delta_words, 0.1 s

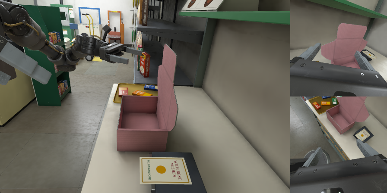R -210 112 278, 43 73 53, 89 -23 -40, 110. L -40 161 679, 91 7 -40, -40 8 -91, 110. Base. Camera 405, 3 44 90, 100 -6 0

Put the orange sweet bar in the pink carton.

R left 2 up 1 tipaway 0 L left 2 up 1 tipaway 0 B520501537
